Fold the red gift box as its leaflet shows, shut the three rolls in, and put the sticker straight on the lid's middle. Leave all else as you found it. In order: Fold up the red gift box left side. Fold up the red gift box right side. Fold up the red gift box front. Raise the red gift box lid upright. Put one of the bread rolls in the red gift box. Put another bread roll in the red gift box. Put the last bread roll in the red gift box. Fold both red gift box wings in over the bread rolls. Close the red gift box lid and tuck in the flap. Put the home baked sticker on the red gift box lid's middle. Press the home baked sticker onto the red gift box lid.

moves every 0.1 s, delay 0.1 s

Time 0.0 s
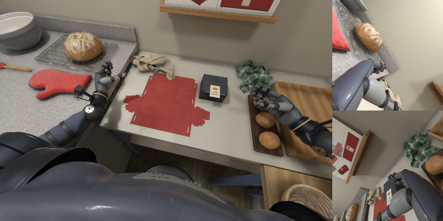C559 R588593317411496545542528586096t515488623i521606624m504606625r487607622l472604602e642554207 L448600359567492573573497432096t515512623i521394624m504394625r487393622l472396602e385601246

hold
R500498500 L500498500
R500492500e500492500 L500492500e500492500
R500483500e500483500 L500483500e500483500
R500476500e500477500 L500476500e499477500
R500473499e500475499 L500473500e497475502
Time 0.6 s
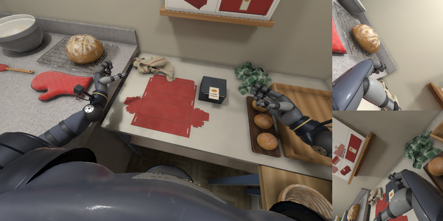C559 R588593317411496545542528586096t515488623i521606624m504606625r487607622l472604602e642555207 L448599359567492573573497432096t515512623i521394624m504394625r487393622l472396602e385602247

R500475500e500477499 L500475500e498477501
R500479500e500480500 L500479500e500479500
R500481500e500480500 L500481500e501480499
R500479500e500479500 L500479500e500479500
R500479500e500479500 L500479500e500479500
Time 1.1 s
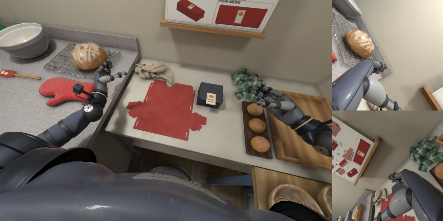C559 R588592317411496545542528586096t515488623i521606624m504606625r487607622l472604602e642554207 L448598359567492573574497432096t515512623i521394624m504394625r487393622l472396602e384601247

R500481500e500480501 L500481500e501480499
R500486500e500484502 L500486500e503484497
R500493500 Le503492497
hold
L500500500
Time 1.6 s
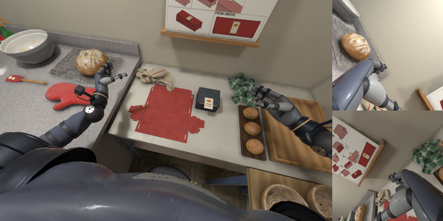C559 R588594317411496545542528586096t515488623i521606624m504606625r487607622l472604602e642554208 L448600359567492573573497432096t515512623i521394624m504394625r487393622l472396602e385601246

hold
hold
hold
B492500500
R500500500 B478500500
B463500501
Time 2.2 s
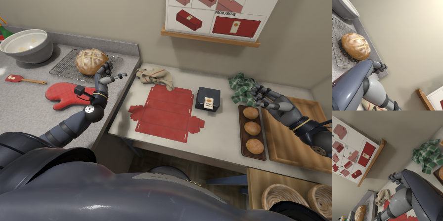C560 R588594317411497545542528586096t515488623i521606624m504606625r487607622l472604602e641554206 L448600359567493573573497432096t515512623i521394624m504394625r487393622l472396602e385601245

B452500501
B447500501
B449500500
B457500500
B471500500
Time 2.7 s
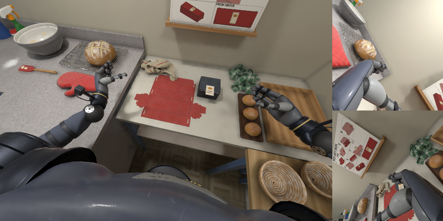C559 R588593317411496545542527586096t515488623i521606624m504606625r487607622l472604602e642554209 L448599359567492573573498432096t515512623i521394624m504394625r487393622l472396602e386601248

B487500500
hold
hold
hold
hold
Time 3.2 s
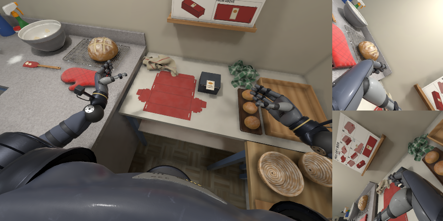C559 R588593317411497545542528586096t515488623i521606624m504606625r487607622l472604602e642554207 L448600359567492573574497432096t515512623i521394624m504394625r487393622l472396602e385601246

hold
Lm500501500
Li498500500m500515500r500508501l500501501
Li496500500m500547485r500538496l502520507
Li495500500m501555465r502563471l505552498
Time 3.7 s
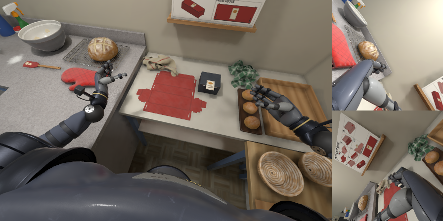C559 R588593317411496545542528586096t515488623i521606624m504606625r487607622l472604602e642554207 L448600359567492573574497432096t515512623i521394624m504398625r487395622l472396602e385601246

Lm502541453r502553450l507562471
Li498500500m502517465r502526452l505541452
Lr501504473
Lm501501495l500500483
Ll500499496
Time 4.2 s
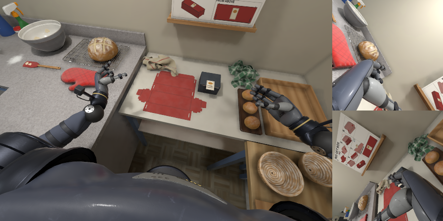C559 R588593317411496545542528586096t515488623i521606624m504606625r487607622l472604602e642554208 L448600359567492573574497432072t515512623i516395624m506456576r490460569l479462565e385601246

Rm500499500 Lm500500499r500500499l501500498
Ri498500500m500485500r500492501l500499501 Ll501499499
Ri496500500m500453485r500462496l502480507
Ri495500500m501445465r502437471l505448498
Rm502459453r502447450l507438471
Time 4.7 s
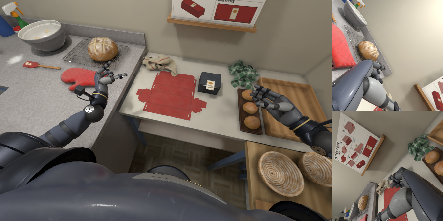C559 R588593317411496545542528586085t515488623i518605624m504572618r487580621l473591608e642554207 L448600359567492573574497432072t515512623i515395624m506456574r490460566l479461560e385601246

Ri498500500m502483465r502474452l505459452
Rm501495483r501496473l502487464
Rl500500483
hold
R498502502501499496500r500500499l500501497 L501502500501502504500
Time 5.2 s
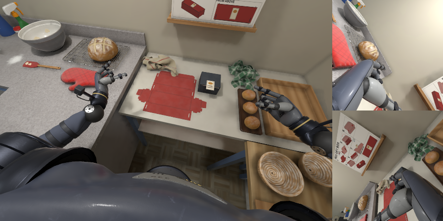C559 R588593317411496545542528586071t515488623i515605624m506543575r490540567l478538562e642554207 L448600359567492573573497432072t515512623i515395624m506456574r490460566l479461560e385601246

R493505504502498490500 L504505501502505511500
R490507506503498485500 L505507501502508515500
R489508507504497483500 L506508502502509517500
R489508507504497483500 L505508501503509517500
R489508507504497483500 L505507501503509517500
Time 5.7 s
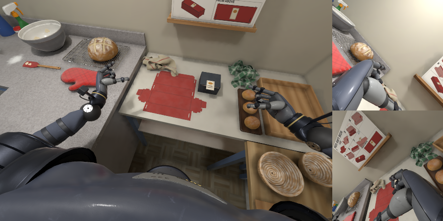C559 R584597320410514541543514589072t515488623i515606624m506543575r490540566l478539560e642557209 L451603359576506565564516424072t515512623i515394624m506456574r490460566l479461560e382596249

R489509507503496484500 L505506501503509517500
R489509507503495484500 L506505501503509517500
R489508507504495484500 L506505501503509517500
R488508507504495484500 L505506502503509516500
R488508507504495484500 L505505502503509516500
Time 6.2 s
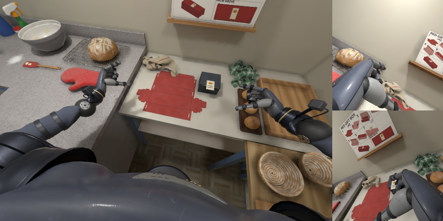C559 R578603323415538536537495593072t515488623i515606624m506543575r490540566l478539560e642564213 L454607359580528553542537417072t515512623i515394624m506456574r490460566l479461560e378589253

R488509507504494484500 L505505501503510516500
R489509507504493484500 L505505501504510516500
R489509508503493484500 L505505501504510516500
R488509507503493485500 L506505501504510516500e496487513
R487509507504493485500 L506506501503510516500e495482516
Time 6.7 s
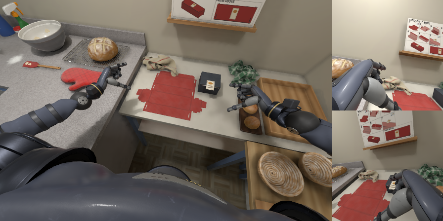C559 R572609327425560530522480596072t515488623i515606624m506543575r490540566l478539560e641566221 L457611360577548541513551415072t515512623i515394624m506456574r490460566l479461560e376584258

R487509507504492485500 L507505501504511516500
R487509507503492485500 L507505501504511515500
R488509507503491485500 L507506501504511515500
R487510507503491486500 L507506501504511515500
R488509507503491487500 L506506501504511514500
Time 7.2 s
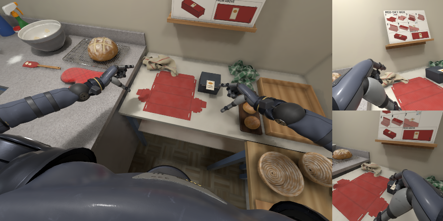C559 R566614330440577524500470596072t515488623i515606624m506543575r490540566l478539560e641568231 L460615360568567531480556420072t515512623i515394624m506456574r490460566l479461560e374573268

R489508507503491488500 L506506500504511513500
R490507506503491488500 L506505500504511513500
R489508506503492489500 L506506500504510512500
R490508506502492489500e496495520 L506506500504510511500
R489508506502490489500 L508507500504511511500e506493516
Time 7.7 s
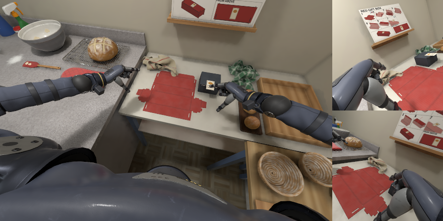C559 R560619334455587519478468592072t515488623i515606624m506543575r490540566l478539560e639568242 L463619360556579524453554430072t515512623i515394624m506456574r490460566l479461560e375563278

R488509507502489488500 L508508501504512513500e506495515
R487510507502489488500 L509510500504513514500e508491519
R487510507502488488500 L509510500505514514500e508489519
R488510507502487488500 L509508501505514513500
R488510507502487489500 L509510499504514513500
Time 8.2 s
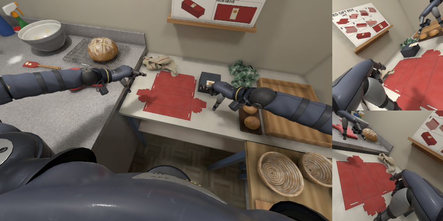C559 R554625337471595515452472584072t515488623i515606624m506543575r490540566l478539560e635564255 L467624360541589520427545449072t515512623i515394624m506456574r490460566l479461560e379559287

R487510506501487489500 L508509500504514513500
R487511506501487489500 L508510500504515512500
R487512507500486490500 L509510501503515512500
R487513507500486491500 L509511500502515512500
R488514508499486491500 L509513501502515512500
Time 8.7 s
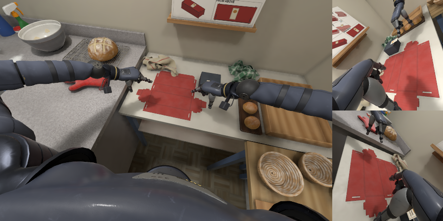C559 R548631341487599511429483568072t515488623i515606624m506543575r490540566l478539560e628558269 L471629360525595517408529474072t515512623i515394624m506456574r490460566l479461560e385555298

R490516506498486491500 L509515500501515512500
R491516506497485491500 L509516501500515512500
R492518504497485492500 L508519501498515512500
R494519504496485493500 L507521501497514512500
R496520503495485493500 L505522500495514512500
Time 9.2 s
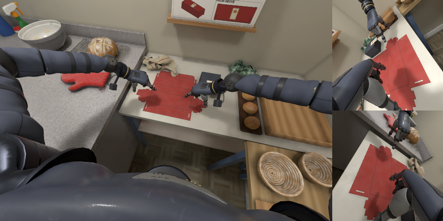C559 R544640343500600505412498547072t515488623i515606624m506543575r490540566l478539560e618558281 L475639360507599512400507501072t515512623i515394624m506456574r490460566l479461560e396553310

R497520502495485493500 L504522501494514512500
R498519501495485494500e481513513 L503523501493513512500
R499514500496488496500e485509510 L502517500495510509500
R500506500 L501507500
hold
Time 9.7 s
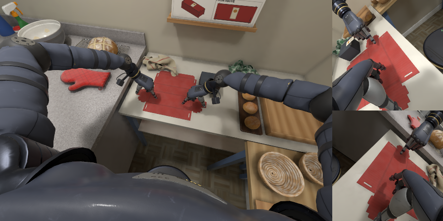C559 R543649344510599497403510523072t515488623i515606624m506543575r490540566l478539560e609566287 L476649360490599503403490523072t515512623i515394624m506456574r490460566l479461560e411556320

hold
hold
hold
R500507500 L500507500
R500513499 L499513499
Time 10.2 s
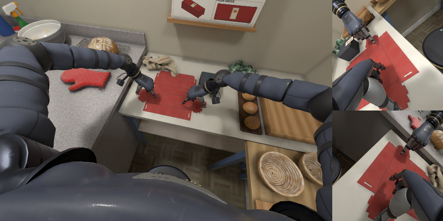C559 R543649344510599498403510523072t515488623i515606624m506543575r490540566l478539560e608566288 L476649360490599503403490523072t515512623i515394624m506456574r490460566l479461560e412556320

R499515499 L499515498
R499512500500500500500 L499512499
R499510499 L500511499
R500508499 L500509499
R499505493 L499505492
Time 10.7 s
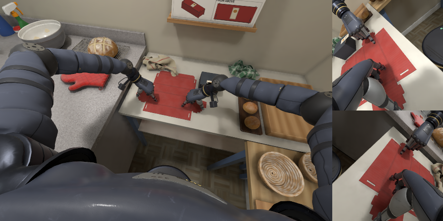C559 R542656344510599497403510523072t515488623i515606624m506543575r490540566l478539560e607570288 L475656360490600503403490523072t515512623i515394624m506456574r490460566l479461560e413560321

R498504485 L497504485499500501500
R498504481e507494497 L496504482
R497504481e506494497 L496504481
R497503481e505494498 L496504480i503500500
R497503480i503499501e505493498 L496503480
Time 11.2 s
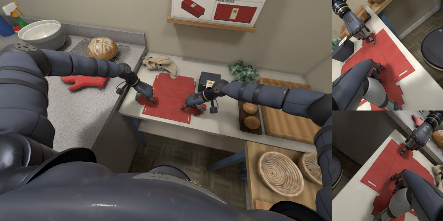C559 R541656337509600498403509524072t515488623i513606623m506543575r490540566l478539560e610569286 L474656353491600502403491523072t515512623i513394623m506456574r490460566l479461560e409559319

R497503480 L497503480i504500500
R497503480i504499501 L496504480i504500501
R497503480 L496504480
R497503480 L496504480i504501501e493500495
R497504480i503500500 L496503480e493500495
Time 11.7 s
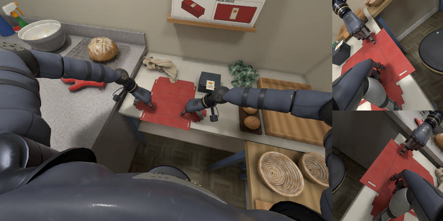C559 R540656328509600498403509524071t515488623i515605624m506543575r490540566l478539560e613566284 L473656344491600502403491523073t515512623i514393623m506456574r490460566l479461560e404557316

R497503481 L496503481e492502494
R498503487 L497503488
Ri503502500 Li503502501
R501504501 L500503501
R502504504i503503499 L501503503i502503501
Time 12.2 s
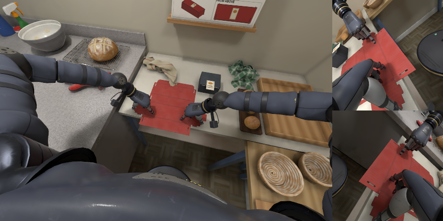C559 R539656322509600498403509524071t515488623i516604624m506543575r490540566l478539560e615564283 L472656338491600502403491523073t515512623i516393623m506456574r490460566l479461560e400558313

Ri502503499 L500503503i501503501e502504501
Ri500503499 Li500503501
Li499504501
Ri499503499 Li499505501
Ri498503499 Li499507502
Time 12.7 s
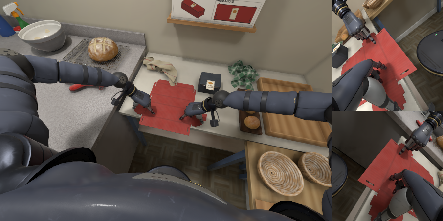C559 R539656323509600498403509523071t515488623i518605624m506543575r490540566l478539560e614565284 L472656339491600502403491523072t515512623i518394623m506456574r490460566l479461560e401559314

Li498508502
Ri498503499 Li498509502
Li497510502
Ri498502499 Li498511503
Li498511503
Ri498500500 Li499512503
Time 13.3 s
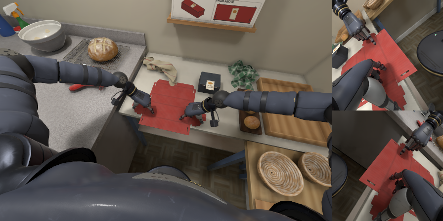C559 R539656323509600498403509523072t515488623i516607623m506543575r490540566l478539560e614565284 L472656339491600502403491524071t515512623i516397624m506456574r490460566l479461560e401559314

L497505502i499511502
Ri499499500
hold
Ri500498501
hold
Ri500497501
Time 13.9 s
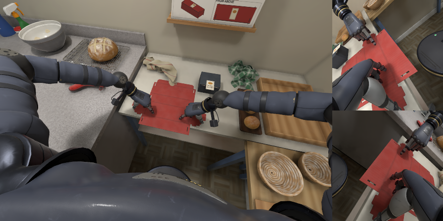C559 R539657323509600498403509523073t515488623i515608623m506543575r490540566l478539560e614565284 L472656339492600502403492524070t515512623i515399625m506456574r490460566l479461560e400559314

hold
Ri500497501
hold
Ri500496501
hold
Ri500496502
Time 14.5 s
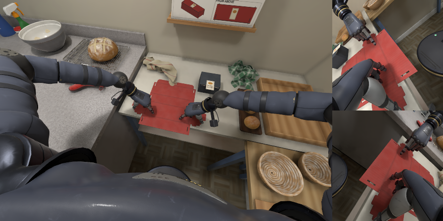C559 R538656323509600498403509523072t515488623i515607623m506543575r490540566l478539560e614565284 L472656339492600502403492524070t515512623i515399625m506456574r490460566l479461560e400559314

Ri500495502
Li500510502
hold
Ri500495501
hold
Ri500494501
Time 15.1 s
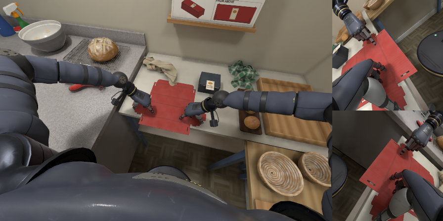C559 R538656323509600498403509523072t515488623i515607623m506543575r490540566l478539560e614565284 L473656339492600502403492524070t515512623i515399625m506456574r490460566l479461560e400559314

Ri500493502
Ri500491503
Ri500489503
Ri500488504
Ri500487504
Ri500486503
hold
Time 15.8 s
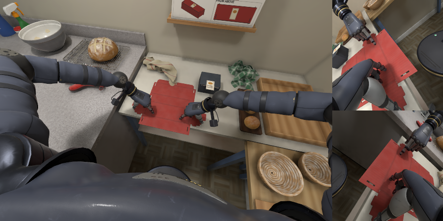C559 R538656323508600498403509523071t515488623i515604624m506543575r490540566l478539560e614565284 L473656339492600502403492524070t515512623i515399625m506456574r490460566l479461560e401559314

hold
hold
hold
hold
Ri501490502
hold
hold
hold
hold
hold
hold
hold
hold
hold
Ri501490502
hold
hold
hold
hold
hold
hold
hold
hold
Li500510502
hold
Ri501490502
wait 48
Li500496499
hold
hold
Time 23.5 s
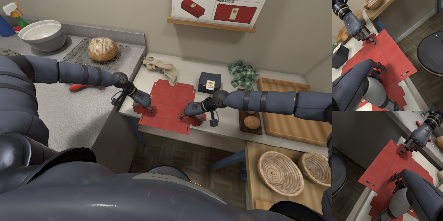C559 R538656323508600498403508523069t515488623i515601625m506543575r490540566l478539560e614565284 L472656339492600502403492524070t515512623i515398625m506456574r490460566l479461560e401559314

hold
Ri501491502
hold
hold
hold
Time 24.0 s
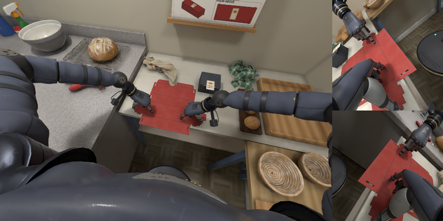C559 R538656323508600498403508523069t515488623i516600625m506543575r490540566l478539560e615565284 L472656339491600502403491523072t515512623i516395624m506456574r490460566l479461560e401559313

hold
Li499499500
hold
L501501501t500495502i499510502
L503491506501500502500t500488501i500512501
L505481512502499501500t500488501i500512501
L511479518504497500500t500489500i500507499
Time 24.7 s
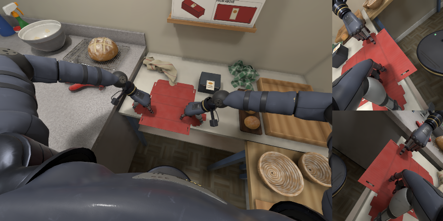C559 R538656323508600498403508523069t515488623i516600625m506543575r490540566l478539560e615565283 L472655340491600502403490523063t515508624i515403626m506456574r490460566l479461560e401558314

L518484523507494499500t500494499i500509499
L525490530510492498500t500495499i500504500
L529494535512491498500i500505500
L531496537513491498500t500496500
Ri500491502 L532497537514491497500t500497500e528495515
